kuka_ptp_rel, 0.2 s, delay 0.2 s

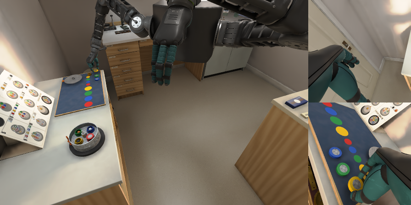R joints 36 125 -121 93 46 39 44, 31 -721 907, 0 -1 -100, 98 -18 0, 18, tips 15 24 125, 15 70 125, 7 44 68, -10 41 60. L joints 113 34 -77 102 79 -97 66, 520 81 1330, 0 0 -100, -100 0 0, 96, tips 15 12 123, 21 -106 124, 4 -106 125, -13 -107 122. Torso joints 406. Base. Camera 868 211 1537, -67 -32 -67, -40 91 -4

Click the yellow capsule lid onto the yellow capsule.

R: PTP_REL {A1 0.77, A2 3.63, A3 4.95, A4 8.73, A5 3.87, A6 -10.09, A7 -0.55}
R: GRIP(3.2)
L: PTP_REL {A1 -0.01, A2 -0.04, A3 0.01, A4 0.04, A5 0.02, A6 0.00, A7 0.10}
